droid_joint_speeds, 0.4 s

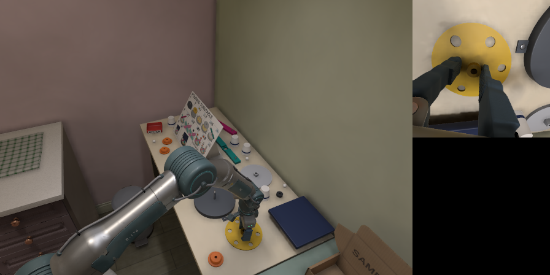R joints -29 65 78 9 35 24, 598 338 19, 0 10 -99, 3 99 10, 40. Torso joints 278. Base. Camera 334 -298 1022, 13 78 -61, 99 -16 0

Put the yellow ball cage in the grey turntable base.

[0.00, 0.00, 0.00, 0.00, 0.00, 0.00, 1.00, 0.000, 0.000, 0.000, 0.000]
